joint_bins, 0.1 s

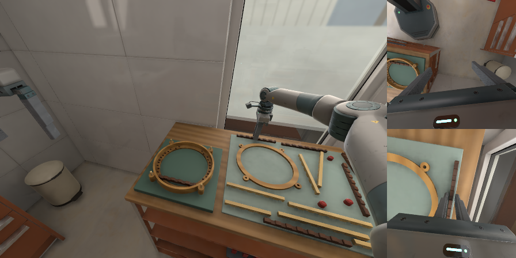R joints 94 37 -107 54 -78 80 -54, 763 -416 32, 0 0 -100, 94 -35 0, 21. L joints 129 67 -99 109 113 -110 45, 474 425 320, 0 0 -100, 0 100 0, 128. Torso joints 619. Base. Camera 143 -5 560, 80 -6 -59, -7 -100 0

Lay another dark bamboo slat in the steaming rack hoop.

128 128 128 128 128 128 128 43 128 128 128 128 128 128 128 255 128 128 128 128
